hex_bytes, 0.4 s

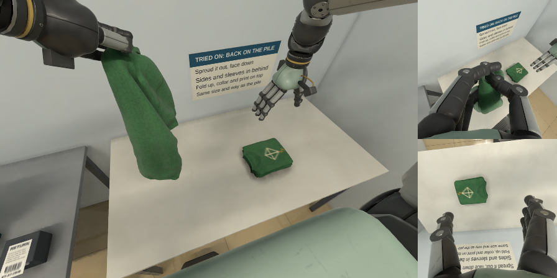R 231 364 440, 0 100 0, -95 0 -31, 126, tips 0 -75 145, 23 74 147, 0 74 147, -23 74 147. L -171 142 350, 25 57 78, 95 -1 -30, 0, tips 0 4 141, 23 14 139, 0 -10 150, -23 11 141. Base. Head -18 50. Camera 856, 0 77 64, 100 0 0

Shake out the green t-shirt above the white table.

80080080080080080000080080080080080080080080080080080080082480F7FC7D5821838FEF800800800800800800800800800800800800800800800800800
